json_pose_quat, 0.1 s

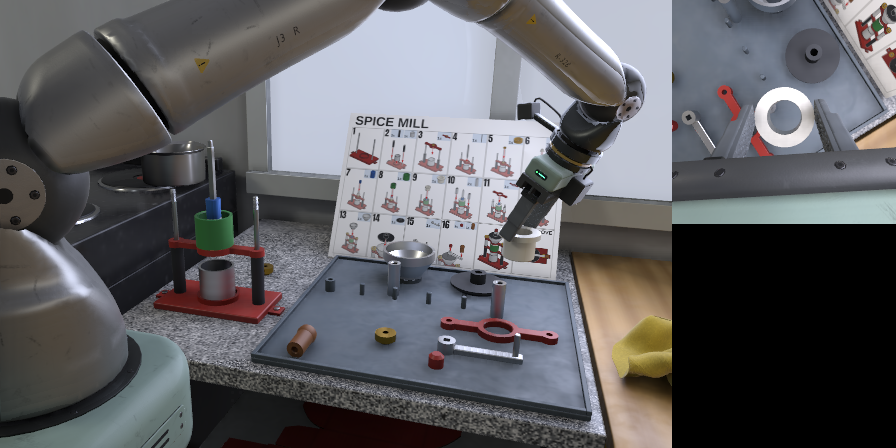R 580 -375 151, 22 40 -89, 88 -47 1, 57. Camera -289 -352 414, 91 27 -30, 29 -96 1
{"arm": {"position": [0.580, -0.375, 0.151], "rotation": [0.117, -0.833, -0.500, -0.204], "gripper": 0.057}}

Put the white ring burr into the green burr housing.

{"arm": {"position": [0.571, -0.332, 0.180], "rotation": [0.127, -0.823, -0.517, -0.200], "gripper": 0.047}}
